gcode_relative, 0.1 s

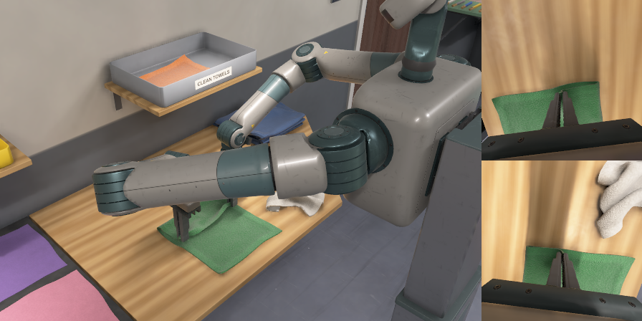R 557 28 27, 1 0 -100, -100 0 -1, 4. L 555 245 27, 0 0 -100, 100 0 0, 7. Base. Camera -296 901 1015, 57 -61 -56, -73 -68 0

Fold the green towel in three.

T1 G91 G1 X-2.9 Y-0.1 Z0.0 A0.0 B0.0 C0.0 S16.1
T2 G91 G1 X-3.0 Y0.0 Z-0.1 A0.0 B0.0 C0.0 S16.0
